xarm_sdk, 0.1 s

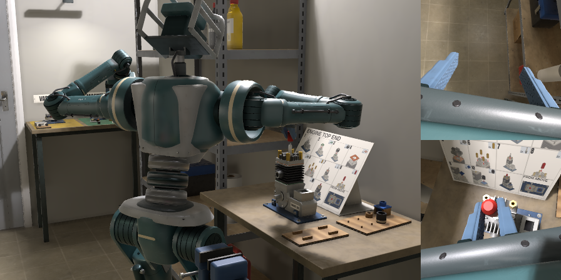R 493 -171 294, 66 -8 -75, -13 -99 -1, 20. L 339 530 422, 46 49 -74, 72 -69 0, 95. Base. Camera -1178 -864 612, 83 52 -18, 53 -85 -1
right.set_servo_cartesian([492.7, -171.2, 294.2, -179.5, -41.4, -7.7])
right.set_gripper_position(154)
left.set_servo_cartesian([339.2, 529.7, 422.0, -179.8, -42.0, 46.3])
left.set_gripper_position(734)
base.move(0.0, 0.0, 0.0)

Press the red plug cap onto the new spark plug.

right.set_servo_cartesian([492.8, -171.1, 286.7, -179.5, -41.4, -8.2])
right.set_gripper_position(61)
left.set_servo_cartesian([339.3, 529.6, 422.1, -179.7, -42.0, 46.3])
base.move(-0.2, -0.1, 0.0)
